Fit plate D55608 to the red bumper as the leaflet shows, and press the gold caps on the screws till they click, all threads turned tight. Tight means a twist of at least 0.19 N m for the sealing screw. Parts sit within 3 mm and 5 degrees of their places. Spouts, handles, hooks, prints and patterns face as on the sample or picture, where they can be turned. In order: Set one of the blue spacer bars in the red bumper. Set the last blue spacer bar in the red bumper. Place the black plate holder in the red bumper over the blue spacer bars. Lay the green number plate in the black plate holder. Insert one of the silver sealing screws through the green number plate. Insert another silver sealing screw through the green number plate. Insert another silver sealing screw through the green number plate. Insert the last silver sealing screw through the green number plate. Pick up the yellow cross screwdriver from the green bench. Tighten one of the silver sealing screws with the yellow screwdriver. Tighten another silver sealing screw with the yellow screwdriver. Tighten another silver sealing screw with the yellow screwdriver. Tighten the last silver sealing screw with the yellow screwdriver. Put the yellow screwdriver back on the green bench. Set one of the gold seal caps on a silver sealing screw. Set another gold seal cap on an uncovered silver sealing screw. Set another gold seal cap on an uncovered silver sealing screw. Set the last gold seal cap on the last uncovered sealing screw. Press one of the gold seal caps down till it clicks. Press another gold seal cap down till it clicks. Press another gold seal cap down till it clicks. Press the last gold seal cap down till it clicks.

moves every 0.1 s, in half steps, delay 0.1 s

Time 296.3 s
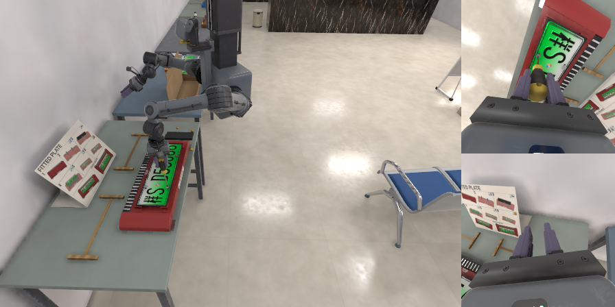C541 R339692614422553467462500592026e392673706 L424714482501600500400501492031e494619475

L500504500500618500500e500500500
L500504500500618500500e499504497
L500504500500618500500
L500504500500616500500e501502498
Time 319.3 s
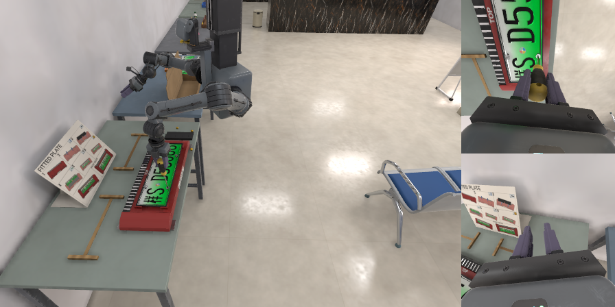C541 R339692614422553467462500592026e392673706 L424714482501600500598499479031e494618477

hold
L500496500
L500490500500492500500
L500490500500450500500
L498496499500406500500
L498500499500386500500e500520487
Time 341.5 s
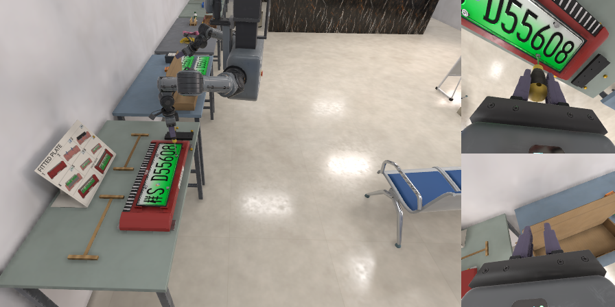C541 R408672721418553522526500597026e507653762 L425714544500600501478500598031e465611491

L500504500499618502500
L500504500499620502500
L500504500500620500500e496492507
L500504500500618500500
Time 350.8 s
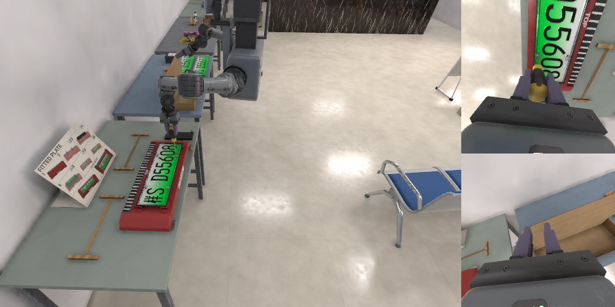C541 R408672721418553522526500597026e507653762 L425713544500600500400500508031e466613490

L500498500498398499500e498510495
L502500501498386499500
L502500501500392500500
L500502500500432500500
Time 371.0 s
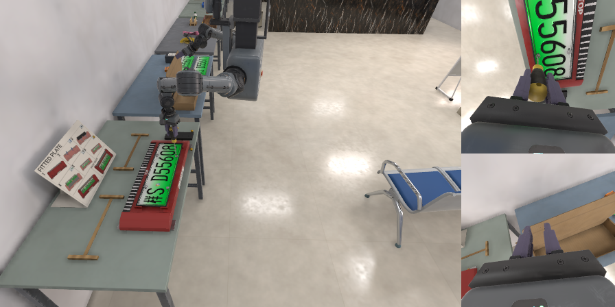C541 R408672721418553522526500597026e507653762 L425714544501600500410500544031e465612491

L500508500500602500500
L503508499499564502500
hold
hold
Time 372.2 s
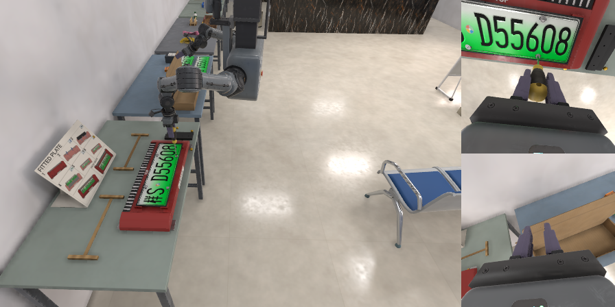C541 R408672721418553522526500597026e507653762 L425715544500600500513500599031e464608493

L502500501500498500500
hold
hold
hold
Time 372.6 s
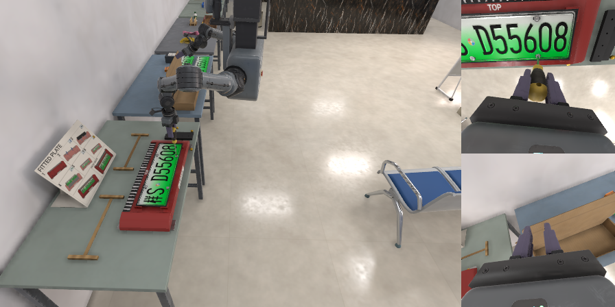C541 R409672721418553522526500597026e507653762 L425715544500600500523500597031e464608494

hold
L500504500500520500500
L500508500500538500500
L500508500500538500500
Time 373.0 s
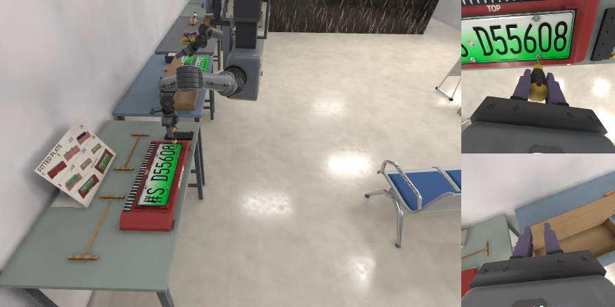C541 R408672721418553522526500597026e507653762 L425715544500600500529500596031e464608494

L502508501500534500500
L502508501500522500500
hold
hold
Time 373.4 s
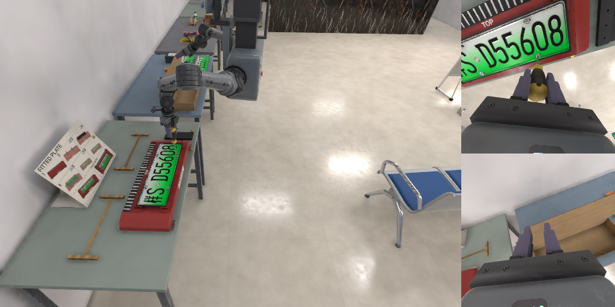C541 R408672721418553522526500597026e507653762 L425715544501600500549499587031e464607495

L503508499500508500500
L503508499500512500500
L502508501499514502500
L502508501499512502500
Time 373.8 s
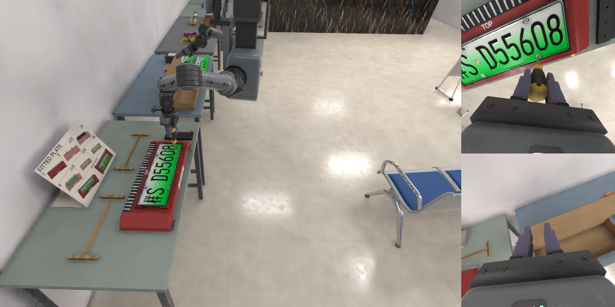C541 R408672721418553522526500597026e507653762 L425715544501600500552499585031e464607494

L502508501500508500500
L500508500500506500500
hold
L503508499
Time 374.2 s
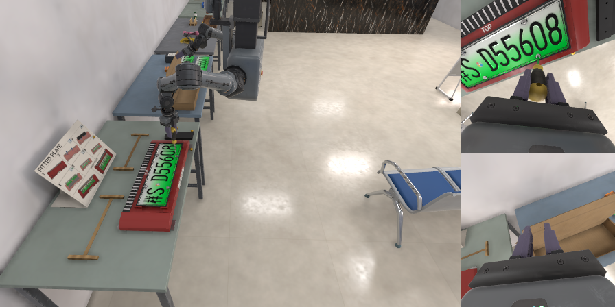C541 R408672721418553522526500597026e507653762 L425715544501600500556499583031e464606495

hold
L502504501
L502500501500502500500
L500494500500494500500
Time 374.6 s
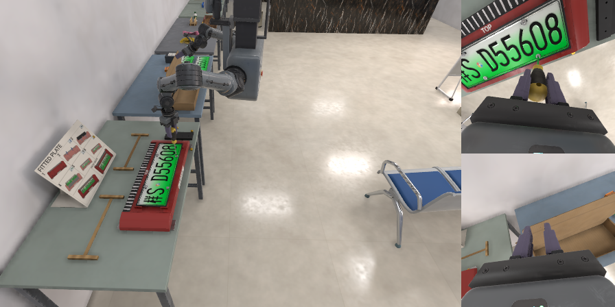C541 R408672721418553522526500597026e507653762 L425715544501600500556499583031e464606495

L496486500500482500500
L489484499500460500500
L485486499500440500500
L479492501500422500500
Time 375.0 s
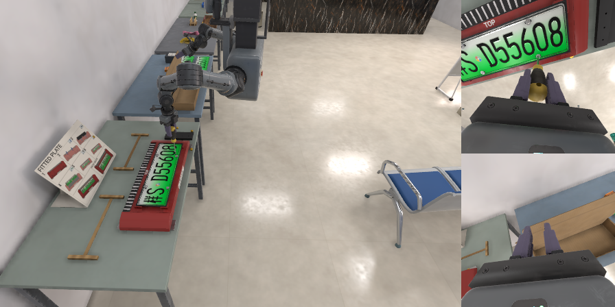C541 R408672721418553522526500597026e507653762 L424712544500600500542500591031e465606494

L478496500498408499500e487510503
L476498499498400499500
L476500499500398500500
L475498501499398502500
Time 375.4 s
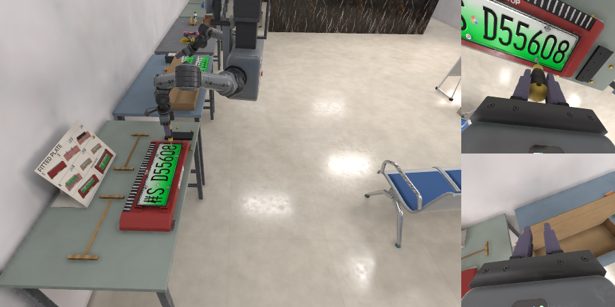C541 R408672721418553522526500597026e507653762 L419711544501600500477500597031e463607495

L475498501500398500500
L475498501500400500500
L476500499500398500500
L477500502498398499500
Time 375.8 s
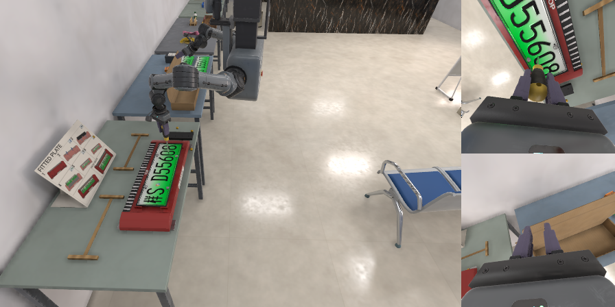C541 R408672721418553522526500597026e507653762 L414711544500600500415500553031e460609496

L477498502498398499500e485512504
L475498501500398500500
L476498499500398500500
L477498502500400500500
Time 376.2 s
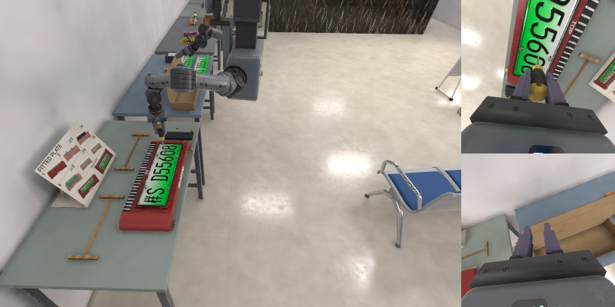C541 R408672721418553522526500597026e507653762 L408711544501600500402501478031e457611497

L477498502500398500500
L475498501500398500500
L475500501500398500500
L475500501500402500500e486514506
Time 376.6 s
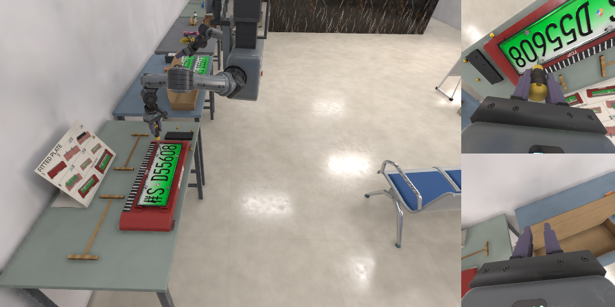C541 R408672721418553522526500597026e507653762 L403710545501600500445501416031e454612499

L478500500500410500500e487516504
L482502500500426500500e488512505
L486504502499444502500e490508506
L493506501500466500500
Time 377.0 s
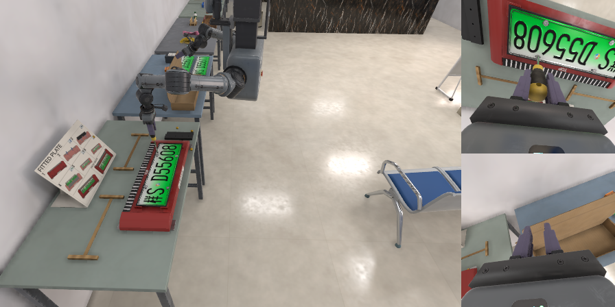C541 R408672721418553522526500597026e507653762 L398711545500600501509501400031e451615500

L497504501500484500500
L498502499500494500500
hold
hold
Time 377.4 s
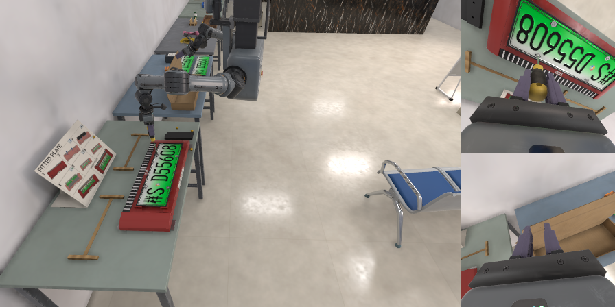C541 R408672721418553522526500597026e507653762 L397712545500600500526500403031e450616501

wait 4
L502500501
L501502503
L499506502
L500508500499508502500
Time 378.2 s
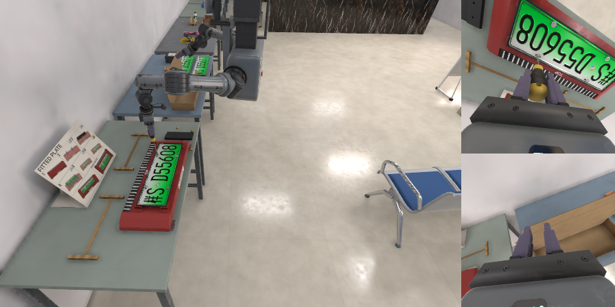C541 R408672721418553522526500597026e507653762 L397712545500600500526500403031e450616501

L501506498499548502500
L500504500500590500500
L500504500500610500500
L500504500500614500500
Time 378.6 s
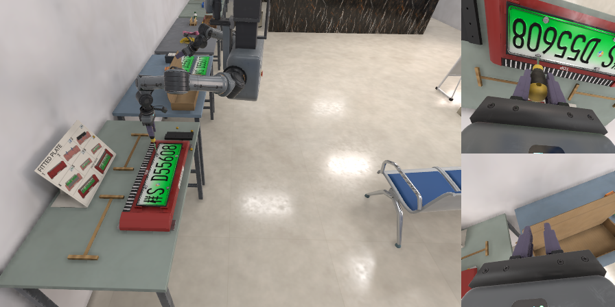C541 R408672721418553522526500597026e507653762 L397713545500600500491500400031e450614502

L500504500500614500500e498488508
L501504498500616500500
L501506498500616500500
L500504500500614500500
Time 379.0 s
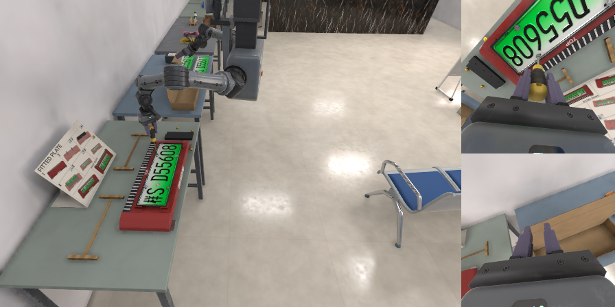C541 R408672721418553522526500597026e507653762 L397713545500600500418500443031e450611504

L500504500500614500500
L500504500499614502500e499486511
L502504501499614502500
L500504500500614500500
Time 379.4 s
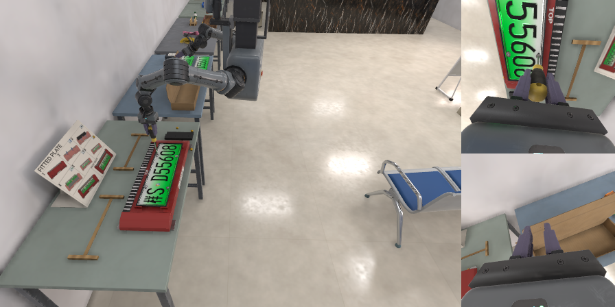C541 R408672721418553522526500597026e507653762 L397713545500600500403500526031e450607507

L500504500500614500500e499490511
L500504500500614500500e499500502
L502504501500616500500
L500504500500614500500e500500500
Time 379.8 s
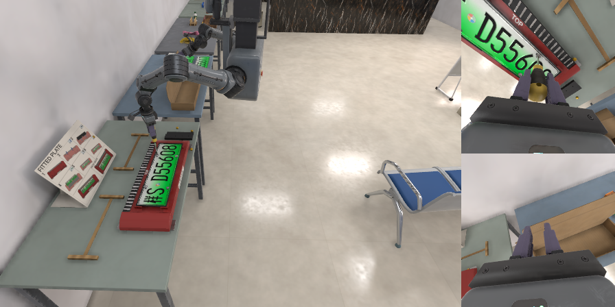C541 R408672721418553522526500597026e507653762 L397713545500600500457500591031e450604509

L502504501500614500500e499504497
L502504501500614500500e498508495
L502504501500614500500
L500504500500616500500e501502498
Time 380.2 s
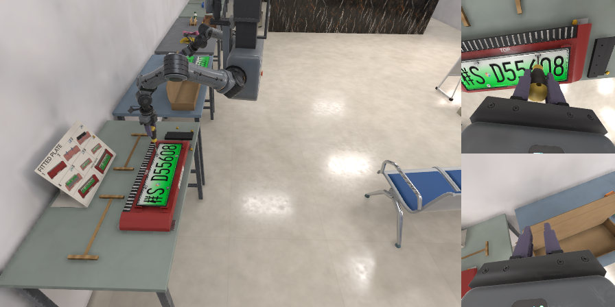C541 R408672721418553522526500597026e507653762 L397713545500600500542500591031e450604509

L502504501500616500500
L503504499502614501500e501506494
L503504499500614500500e500504496
L500504500500614500500e498504499
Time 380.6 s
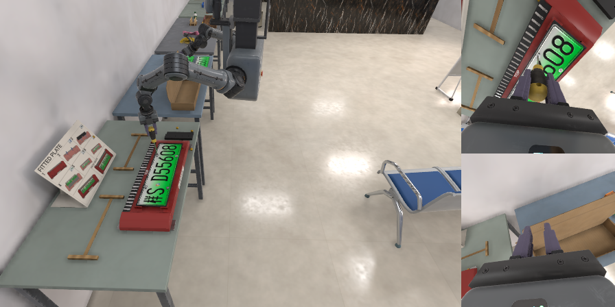C541 R408672721418553522526500597026e507653762 L397713545500600500597500526031e450604509

L500504500500614500500e497502501
L503504499500606500500
L503504499500566500500
L500504500500524500500
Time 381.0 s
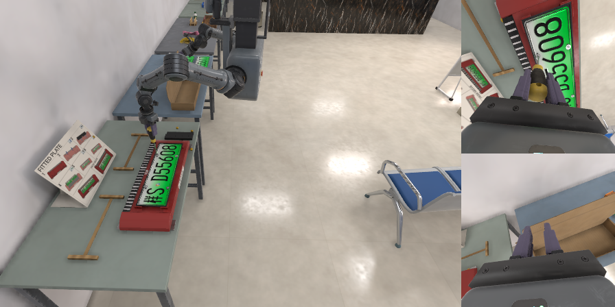C541 R408672721418553522526500597026e507653762 L397713545500600500584500445031e450603510

hold
hold
L502498501
L502492501500492500500
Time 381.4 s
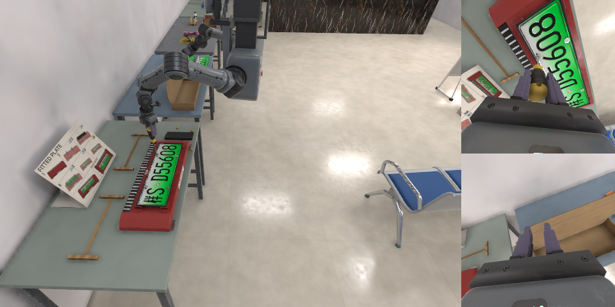C541 R408672721418553522526500597026e507653762 L397713545500600500577500436031e450602511

L500490500500450500500
L498494499500406500500e502520483
L498498499500386500500
L498500499500382500500
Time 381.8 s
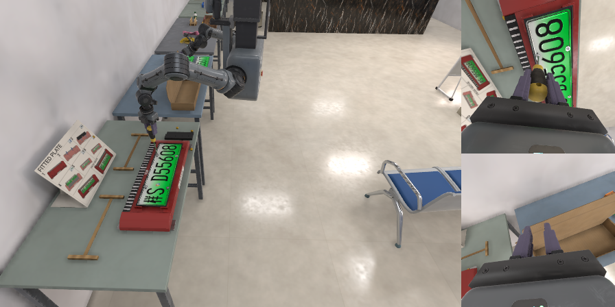C541 R408672721418553522526500597026e507653762 L397712545500600500595500468031e450604509

L498500499500382500500
L500500500500384500500e497526483
L501500498500384500500
L501500498500382500500
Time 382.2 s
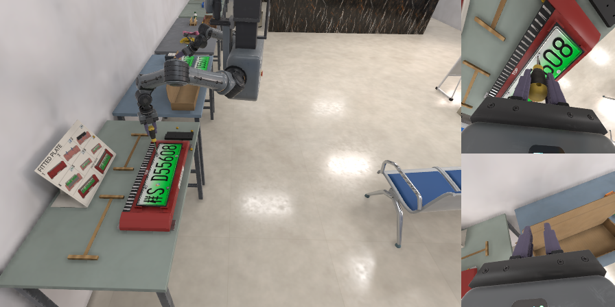C541 R408672721418553522526500597026e507653762 L397712545500600500584500554031e450609505

L500500500500382500500
L498500499499382502500
L501500498498382499500e498520490
L500500500500384500500e499506497
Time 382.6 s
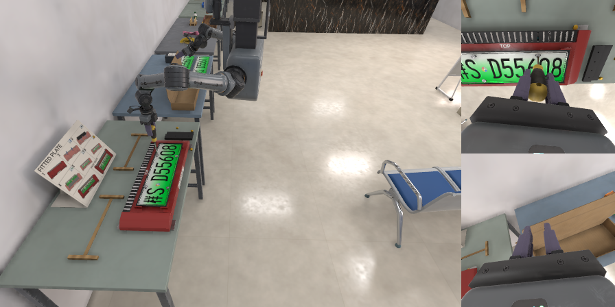C541 R408672721418553522526500597026e507653762 L397712545500600500510500599031e450612503

L500500500500384500500
L500498500500382500500
L500500500500382500500e499498502
L500500500500382500500
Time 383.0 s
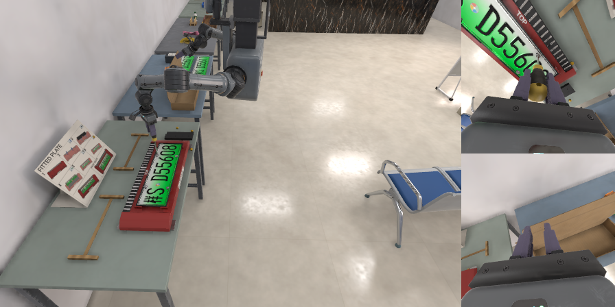C541 R408672721418553522526500597026e507653762 L397712545500600500429500570031e450614502

L502498501500382500500
L502500501500382500500e501496503
L500500500500384500500
L500498500500384500500
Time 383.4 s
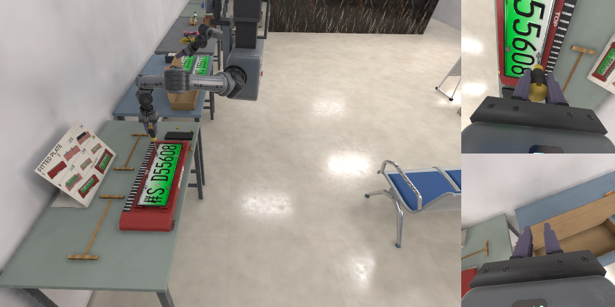C541 R409672721418553522526500597026e507653762 L397712545500600500401500488031e450614502

L500500500500382500500e500498500
L500502500500390500500
L500506500500432500500
L500510500500484500500
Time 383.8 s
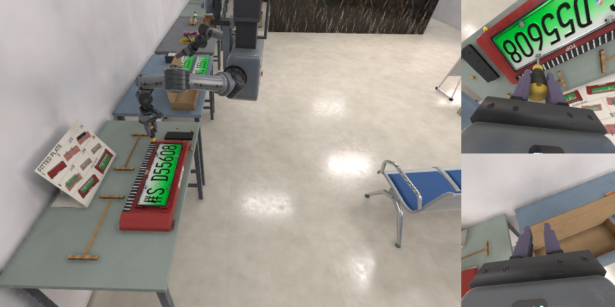C541 R408672721418553522526500597026e507653762 L397712545500600500445500417031e450614502

L500506500500546500500
L500504500500594500500
L501504498500614500500
L500504500500618500500
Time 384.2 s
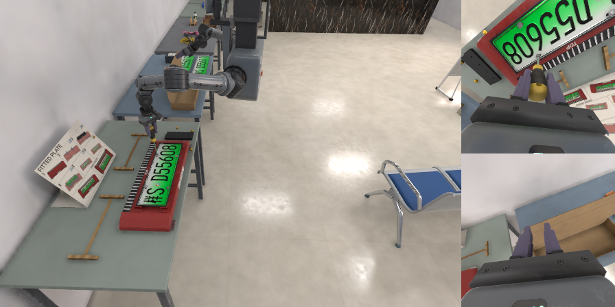C541 R408672721418553522526500597026e507653762 L397713545500600500425500434031e450613503

L500504500500618500500
L500504500500618500500e498490508
L500504500500618500500
L502504501499618502500e501490507
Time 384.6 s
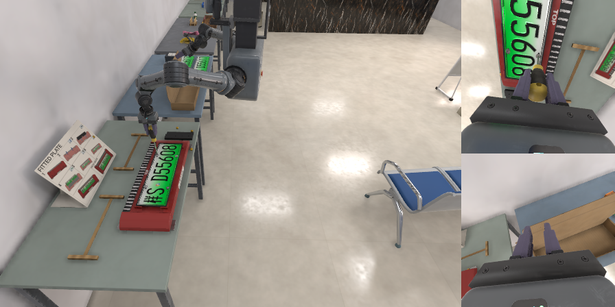C541 R408672721418553522526500597026e507653762 L397713545501600500401501517031e450609505

L502504501499618502500
L500504500500618500500
L500504500500618500500
L500504500500618500500e498492508
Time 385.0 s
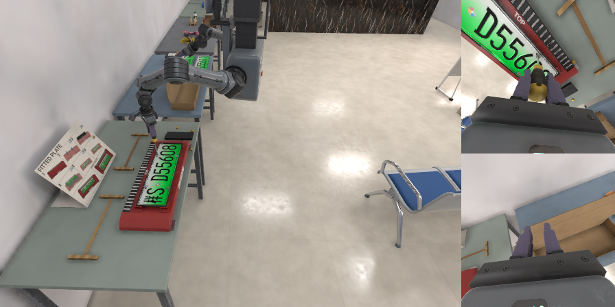C541 R408672721418553522526500597026e507653762 L397714545500600500451500587031e450605508

L502504501499618502500e499500502
L502504501500620500500e499504497
L502504501500618500500e498502499
L502504501500618500500e498502499
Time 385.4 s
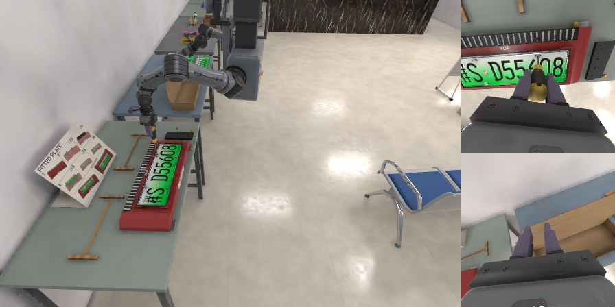C541 R408672721418553522526500597026e507653762 L397714545500600500538500593031e450604509

L502504501500620500500e500500500
L502504501500618500500e500496504
L502504501500618500500e500500500
L502504501500618500500e499506497
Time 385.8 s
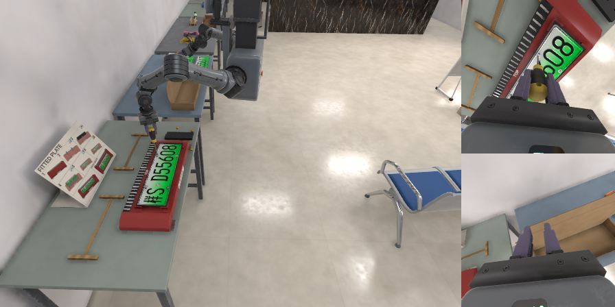C541 R408672721418553522526500597026e507653762 L397714545500600500596500529031e450604509

L503504499500618500500
L503504499500610500500
L500504500500570500500
L500504500
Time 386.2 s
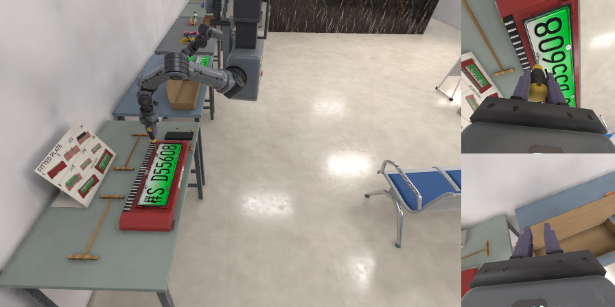C541 R408672721418553522526500597026e507653762 L397714545500600500584500446031e450602511

hold
hold
L502496501
L502492501500492500500
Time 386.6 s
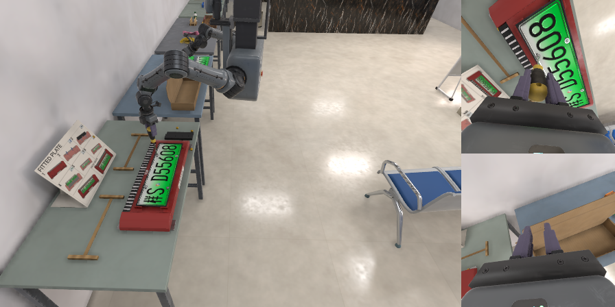C541 R408672721418553522526500597026e507653762 L397714545500600500577500437031e450601512

L500492500500450500500e503510486
L498496499500406500500e499522479
L498498499500386500500
L498500499500384500500
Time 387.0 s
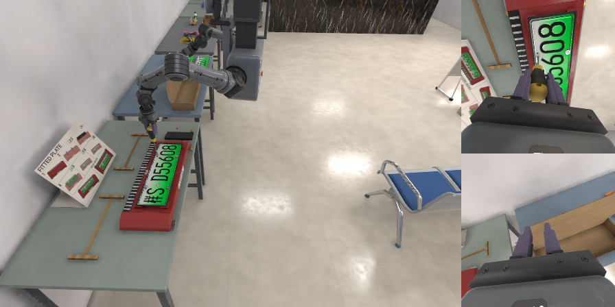C541 R408672721418553522526500597026e507653762 L397712545500600500598500480031e450603509

L500500500500382500500
L500500500500382500500e499524484
L500500500500384500500
L501500498500382500500
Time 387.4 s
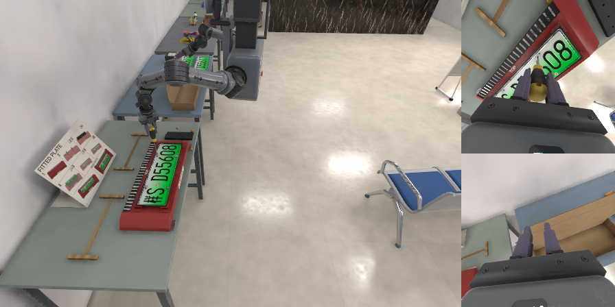C541 R408672721418553522526500597026e507653762 L397713545500600500577500564031e450608506

L498498499498382499500e497520487
L498500499498382499500
L500500500499382502500
L500500500499384502500
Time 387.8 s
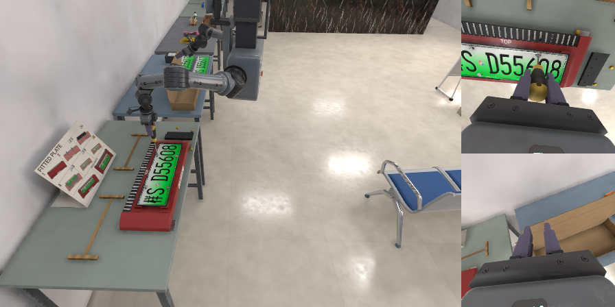C541 R408672721418553522526500597026e507653762 L397712545500600500498500600031e450612503

L501500498500384500500e501502498
L500500500500382500500
L502498501500382500500
L502500501500388500500e502496501
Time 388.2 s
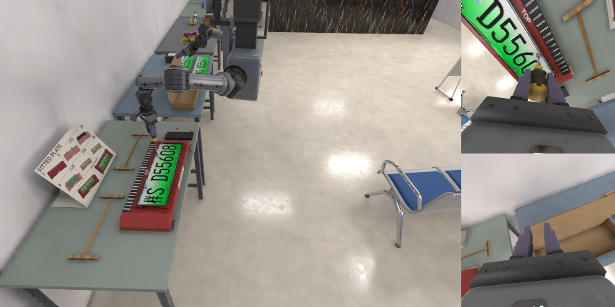C541 R408672721418553522526500597026e507653762 L397712545500600500421500561031e450614502

L500500500500416500500
L498498499500444500500
L500500500500458500500
L500500500500462500500
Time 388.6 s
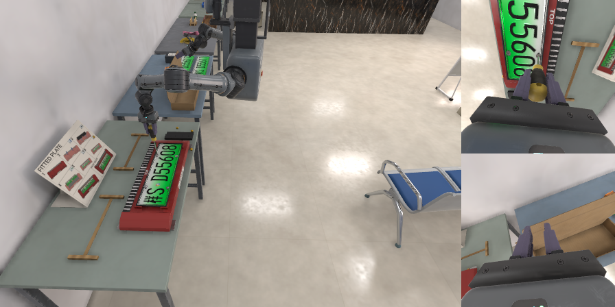C541 R408672721418553522526500597026e507653762 L397712545500600500400500508031e450614502

L500500500500462500500
L500500500500462500500e503494499
L500500500500462500500e502486505
L500498500500462500500
